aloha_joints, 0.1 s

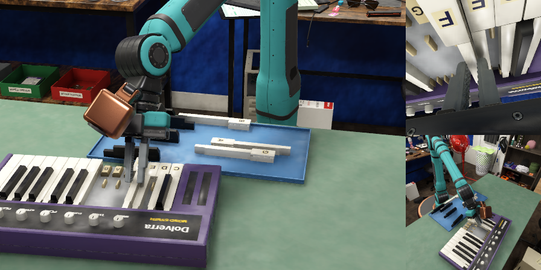R joints 13 -1 110 21 43 -39, 731 -105 61, 53 12 -84, -23 97 0, 11. Camera 1556 345 660, -82 -31 -48, -35 94 -1
[0.235, -0.023, 1.922, 0.361, 0.748, -0.673, 0.10]

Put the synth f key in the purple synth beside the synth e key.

[0.234, -0.020, 1.928, 0.364, 0.741, -0.677, 0.00]
